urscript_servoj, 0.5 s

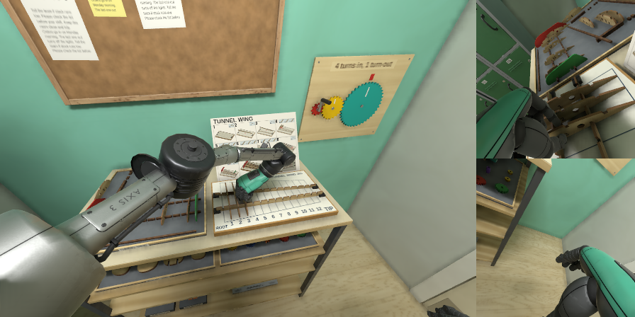R joints 80 106 -125 119 -163 18 -115, 301 -432 791, 0 0 -100, 100 0 0, 96, tips 15 -12 123, 21 106 124, 4 106 125, -13 107 122, -28 104 102. L joints 92 -2 -118 42 96 -111 162, 524 120 911, -5 10 -99, 51 -85 -12, 5, tips 15 -33 124, 15 -61 126, 6 -45 71, -10 -40 65, -21 -39 59. Torso joints 299. Base. Head 15 30. Camera 119 24 1373, 79 23 -56, 27 -96 -2
servoj([1.3995, 1.8515, -2.1787, 2.0839, -2.8468, 0.3097, -2.0134]) # right
rq_move(0) # right
set_thumb([0.015, -0.012, 0.123]) # right
set_index([0.021, 0.106, 0.124]) # right
set_middle([0.004, 0.106, 0.125]) # right
set_ring([-0.013, 0.107, 0.122]) # right
set_little([-0.028, 0.104, 0.102]) # right
servoj([1.6013, -0.0280, -2.0560, 0.7387, 1.6750, -1.9458, 2.8240]) # left
rq_move(242) # left
set_thumb([0.015, -0.033, 0.124]) # left
set_index([0.015, -0.061, 0.126]) # left
set_middle([0.006, -0.045, 0.071]) # left
set_ring([-0.010, -0.040, 0.065]) # left
set_little([-0.021, -0.039, 0.059]) # left
set_torso([0.299])
set_base([0.000, 0.000, 0.0000])
set_head([0.2697, 0.5312])

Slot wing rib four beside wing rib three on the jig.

servoj([1.6808, 0.0090, -2.0106, 0.8140, 1.6877, -2.0147, 2.8398]) # left
rq_move(243) # left
set_index([0.015, -0.060, 0.125]) # left
set_middle([0.006, -0.043, 0.073]) # left
set_ring([-0.010, -0.040, 0.066]) # left
set_little([-0.021, -0.039, 0.060]) # left
